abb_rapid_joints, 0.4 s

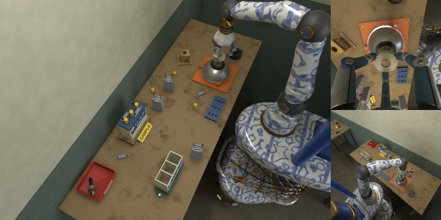R joints 30 7 9 108 -1 65 -165, 420 -147 142, 1 0 -100, -81 59 0, 48, tips 0 -32 146, 27 16 146, -28 15 146. Torso joints 409. Base. Camera 253 745 1043, 25 -47 -85, -90 -44 -2
MoveAbsJ [30.2,7.5,8.5,107.8,-1.0,64.6,-165.0], vmax, fine, tool0;
g_MoveTo 47.8;
Set_thumb [0.0,-31.8,146.0];
Set_index [27.4,15.9,146.1];
Set_middle [-28.3,15.5,146.1];
Set_torso [408.6];
Set_base [0.0,0.0,0.0];

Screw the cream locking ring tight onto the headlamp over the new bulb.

MoveAbsJ [30.0,9.4,8.4,110.7,-1.4,59.7,-164.6], vmax, fine, tool0;
g_MoveTo 33.1;
Set_thumb [0.0,-18.9,141.6];
Set_index [12.4,5.9,140.1];
Set_middle [-12.0,5.9,140.1];
Set_base [0.1,-0.1,0.0];
